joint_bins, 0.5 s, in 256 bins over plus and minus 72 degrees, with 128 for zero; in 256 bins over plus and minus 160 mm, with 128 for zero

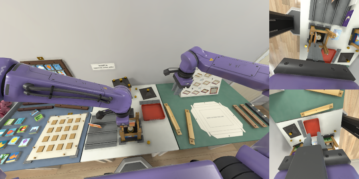R joints 143 62 47 113 79 106 -80, 449 -290 303, 0 0 -100, -100 3 0, 22. L joints 149 13 55 126 -25 -62 2, 316 20 248, 0 0 -100, 100 -3 0, 2. Torso joints 787. Base. Camera 128 -9 702, 67 -8 -74, -11 -99 0

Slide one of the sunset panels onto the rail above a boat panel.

128 128 128 128 128 128 128 60 126 121 128 128 125 135 131 0 128 128 128 128
